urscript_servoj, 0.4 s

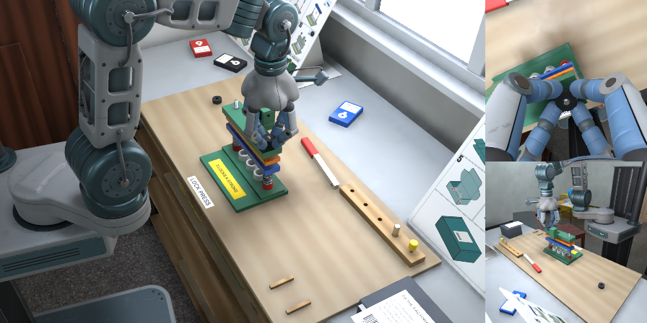R joints 42 -60 5 112 1 64 166, 499 -17 173, 0 -1 -100, -86 -51 1, 21, tips 0 -19 157, 20 0 157, 0 20 158, -20 0 157. Torso joints 540. Base. Camera 217 -792 826, 21 72 -66, 96 -29 -2
servoj([0.7369, -1.0396, 0.0841, 1.9474, 0.0187, 1.1132, 2.8941])
rq_move(222)
set_thumb([0.000, -0.019, 0.157])
set_index([0.020, 0.000, 0.157])
set_middle([0.000, 0.020, 0.158])
set_ring([-0.020, 0.000, 0.157])
set_torso([0.540])
set_base([0.000, 0.000, 0.0000])

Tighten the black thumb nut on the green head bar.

servoj([0.7693, -1.0771, 0.0972, 1.9295, 0.0149, 1.1139, 2.2733])
rq_move(208)
set_thumb([0.000, -0.024, 0.157])
set_index([0.024, 0.000, 0.157])
set_middle([0.000, 0.025, 0.157])
set_ring([-0.025, 0.000, 0.157])
set_base([0.000, 0.000, -0.0001])
